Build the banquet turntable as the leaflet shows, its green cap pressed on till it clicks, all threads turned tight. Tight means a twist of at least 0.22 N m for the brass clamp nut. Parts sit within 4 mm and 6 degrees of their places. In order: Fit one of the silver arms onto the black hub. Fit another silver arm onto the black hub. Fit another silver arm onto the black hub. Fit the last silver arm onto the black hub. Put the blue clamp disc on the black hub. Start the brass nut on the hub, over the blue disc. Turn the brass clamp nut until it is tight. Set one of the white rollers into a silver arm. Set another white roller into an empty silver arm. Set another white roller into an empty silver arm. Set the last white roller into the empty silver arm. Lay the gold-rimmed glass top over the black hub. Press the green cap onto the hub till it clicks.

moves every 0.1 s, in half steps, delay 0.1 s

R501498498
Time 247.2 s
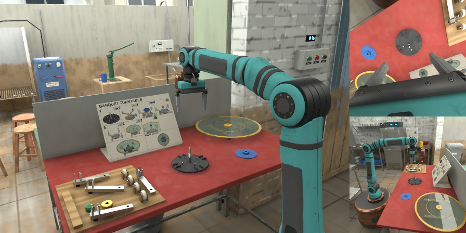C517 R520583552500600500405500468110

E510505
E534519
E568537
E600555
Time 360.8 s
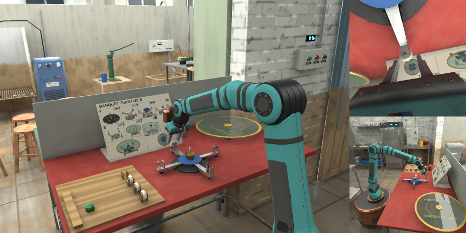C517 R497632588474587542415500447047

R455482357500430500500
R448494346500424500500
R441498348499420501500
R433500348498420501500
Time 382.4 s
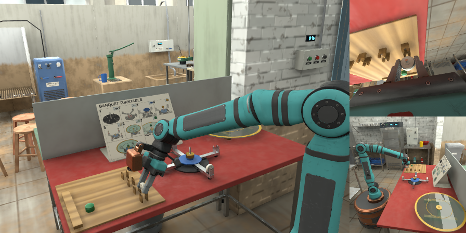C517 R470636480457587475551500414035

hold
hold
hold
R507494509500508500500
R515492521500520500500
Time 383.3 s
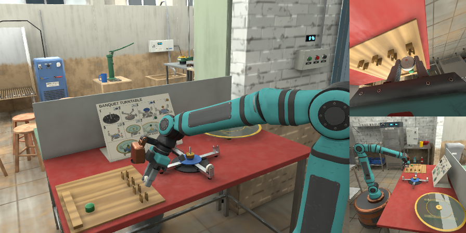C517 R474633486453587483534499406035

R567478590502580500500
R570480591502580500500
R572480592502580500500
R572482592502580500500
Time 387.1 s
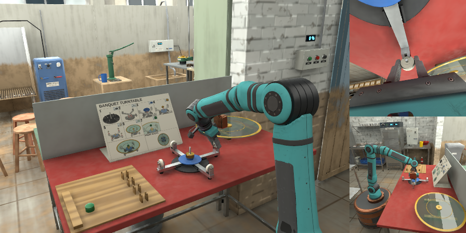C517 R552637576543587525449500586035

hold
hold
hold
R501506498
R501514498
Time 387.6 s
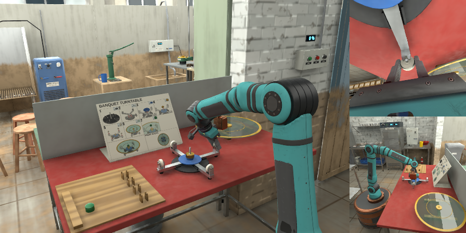C517 R552639576543587525449500586035

R501516498
R501508498502500501512
hold
hold
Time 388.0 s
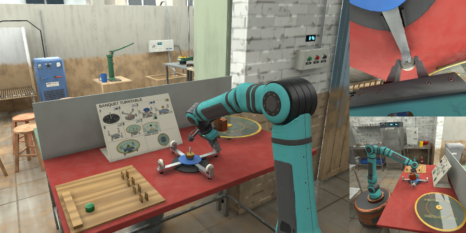C517 R552641576543587525449500586038

R501498498
R501496498
R501484498
R502466501
R512444512499500502500
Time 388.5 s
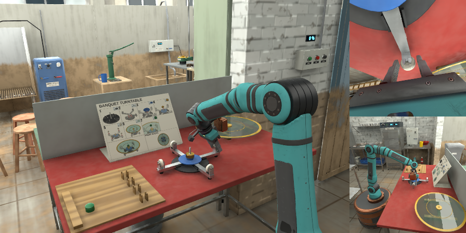C517 R552641576543587526449500586047

R527432528497500505518
R552438557494500510500
R572454583492500514500
R583468603490498517500
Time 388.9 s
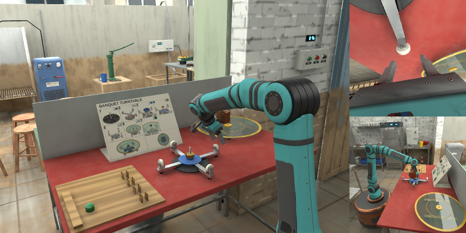C517 R556631580540588524449500586065

R583476610490498517500
R578478615490498517500
R571482618490498517500
R562488625489498519500
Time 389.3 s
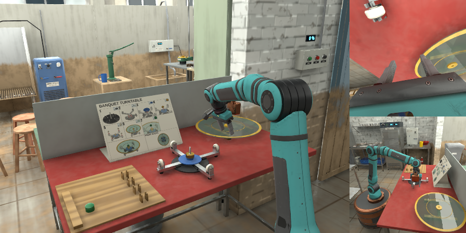C517 R570626599530593518448500585065

R552494629490498520500
R541498631490498520500
R530502634491498518500
R520506638489498517500
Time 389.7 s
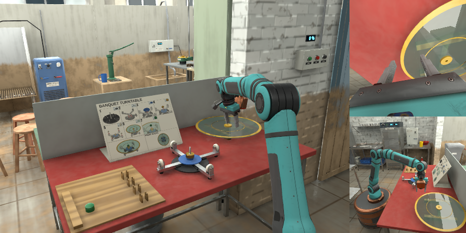C517 R580625622519598512447500585065

R511510640489500517500
R502512634489500517500
R497512628490500515500
R492518613493498515500
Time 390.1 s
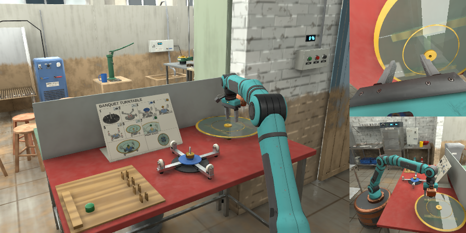C517 R583627646508600505446500584065

R490524593494498513500
R493526559
R493520529498500503500
hold
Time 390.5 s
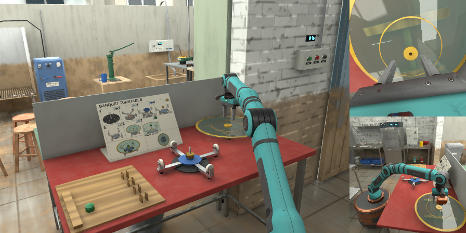C517 R582631664500600500446500584065

hold
R499500497
hold
hold
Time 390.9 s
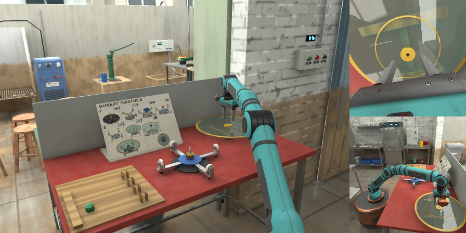C517 R581632665500600500446500584065

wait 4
R497496498
hold
R496496495
R498496496
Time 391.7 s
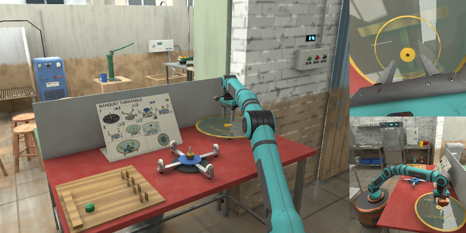C517 R581633665500600500446500584065

hold
hold
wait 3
R499508497
R499520497
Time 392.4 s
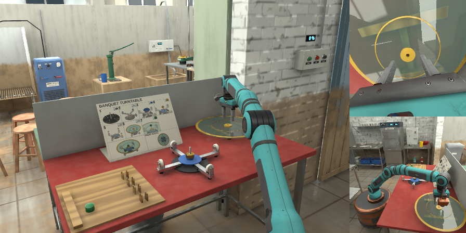C517 R581633665500600500446500584065

R499538497
R499546497
R499542497
R499528497
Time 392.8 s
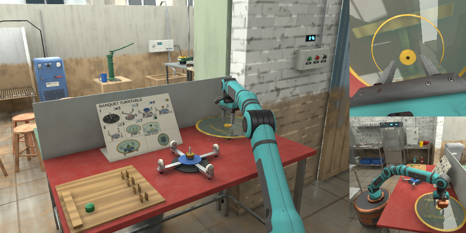C517 R581640665500600500446500584065

R499512497
hold
hold
R498498499500500500466
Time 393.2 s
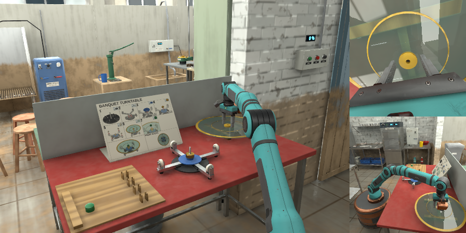C517 R581642665500600500446500584065

hold
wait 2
R499492497
R499482497
R499464497
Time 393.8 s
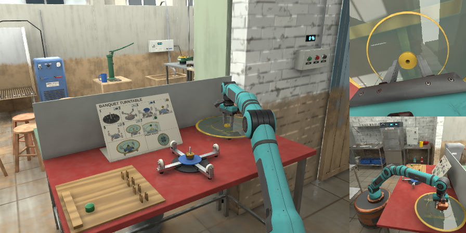C517 R581642665500600500446500584048

R499436497
R499408497
R498392496
R499392497
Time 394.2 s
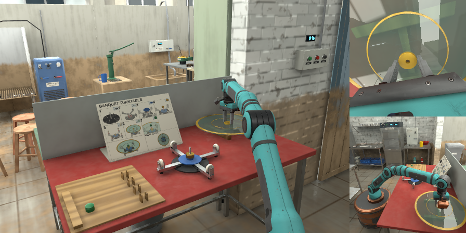C517 R581636665500600499446501584048

R499412497
R499440497
R498466496
hold
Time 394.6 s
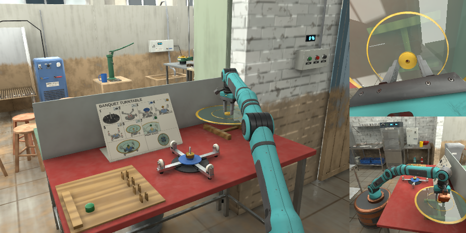C517 R581622665500600499446501584048

hold
hold
R496486481
R492486461
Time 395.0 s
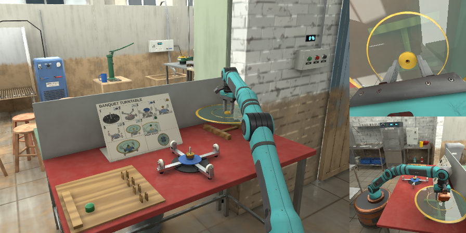C517 R581622665500600500446500584048

R485484428
R479482400
R472484384
R467484378
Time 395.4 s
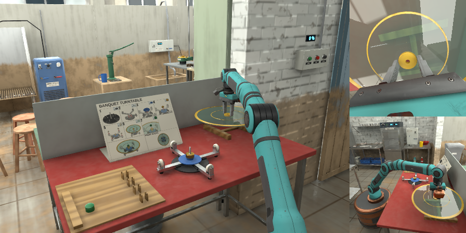C517 R579622653500600500446500584048

R464486379
R463486381
R463486381
R459484383
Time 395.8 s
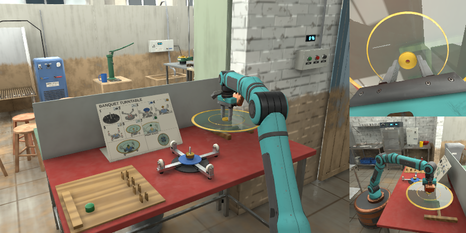C517 R572622633500600500446500584048

R453484384
R450486385
R447486387
R443486390
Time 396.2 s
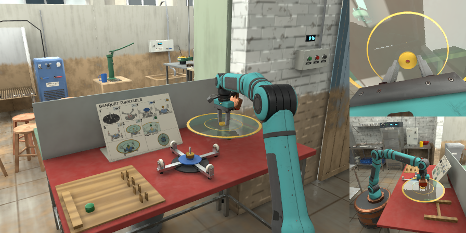C517 R565622613500600500446500584048

R438486393
R434486396
R430486398
R426486400
